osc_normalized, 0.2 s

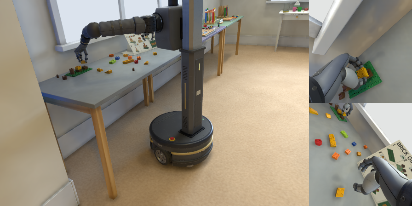R 469 -123 903, 0 0 -100, 70 71 0, 46, tips 15 16 124, 23 77 126, 6 77 125, -10 40 66, -21 40 59. L 578 461 827, -23 12 -97, -93 -33 18, 26, tips 15 -25 124, 24 -66 125, 6 -66 125, -10 -42 56, -22 -42 51. Base. Camera -1044 1208 1266, 67 -60 -44, -69 -72 -6

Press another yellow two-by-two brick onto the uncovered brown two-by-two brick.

[0.000, 0.000, 0.000, 0.000, 0.000, 0.000, 0.04, 0.000, 0.000, 0.000, 0.000, 0.000, 0.000, 0.000, 0.000, 0.000, 0.000, 0.000, 0.000, 0.000, 0.000, 0.000, 0.023, 0.020, -0.044, -0.001, 0.007, -0.006, 0.77, 0.000, 0.000, 0.000, 0.000, 0.000, 0.000, 0.000, 0.000, 0.000, 0.000, 0.000, 0.000, 0.000, 0.000, 0.000, 0.000, 0.000, 0.000]
